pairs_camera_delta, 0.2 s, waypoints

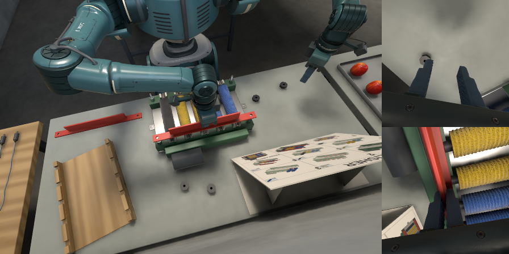R 47 -16 621, 8 46 89, -22 -86 46, 5. L 421 -189 660, 6 46 89, -60 73 -34, 38. Base. Camera 1491, -7 -46 -89

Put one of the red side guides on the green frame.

R: position x=+0 y=+2 z=+4 grip=-5 | L: position x=+0 y=+0 z=+0
